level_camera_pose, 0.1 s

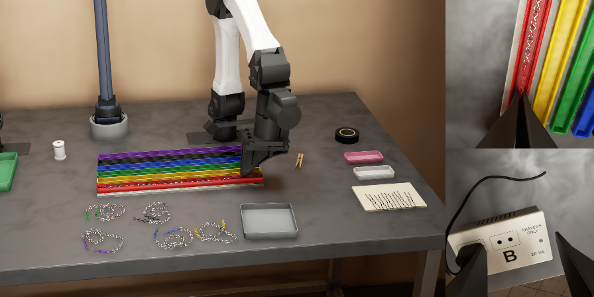R -540 685 1172, 6 100 7, 99 -6 8, 75. L 47 763 1345, -7 100 -4, -13 3 99, 4. Camera 1650, 0 47 89, 100 0 0
R365671543506600507599494508075 L512691586493600496487503599004

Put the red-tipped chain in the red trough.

L515692586494600497485502599000
